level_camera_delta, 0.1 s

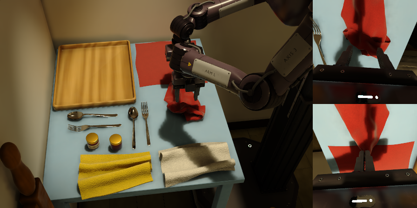R 91 961 1017, 0 100 0, -99 0 -12, 2. L 111 957 868, 0 100 0, 99 0 12, 58. Base. Camera 1039, 0 75 66, 100 0 0

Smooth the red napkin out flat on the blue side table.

R500497497500500500501 L500491498500500500500 B500500500
